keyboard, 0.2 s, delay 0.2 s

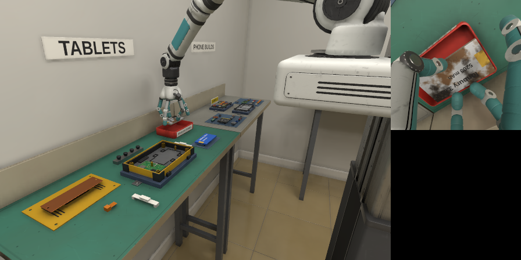R -108 318 1032, 0 100 0, -85 0 52, 46, tips 0 -33 146, 89 -29 145, 16 26 145, -16 26 145, -91 -29 145. Base. Camera 401, 0 35 94, 100 -1 0

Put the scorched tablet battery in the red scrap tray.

> d4 f16 w13 x15 thumb 0 -1 1 middle 1 1 0 ring -1 1 0 little 1 0 0
